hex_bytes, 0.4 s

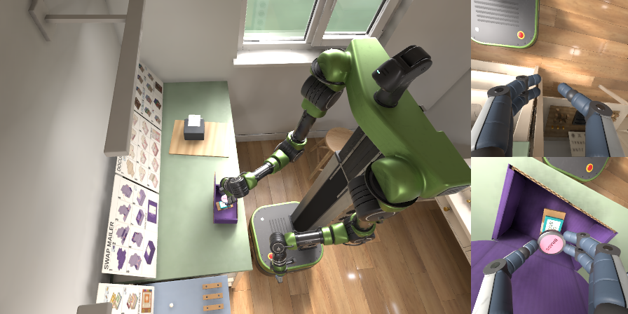R 31 1297 552, -6 100 -6, 56 -1 -83, 37, tips 0 -26 145, 12 29 146, -12 29 147. L 291 1416 216, 6 100 -8, 20 -9 -98, 26, tips 0 22 145, 12 -21 147, -12 -21 146. Base. Camera 1387, 5 85 52, 100 -6 0

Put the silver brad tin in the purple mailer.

7F48157F68217FB81DD1A8008008008008008008008008008068017FF800800800CB7800800800800800800800800800800800800
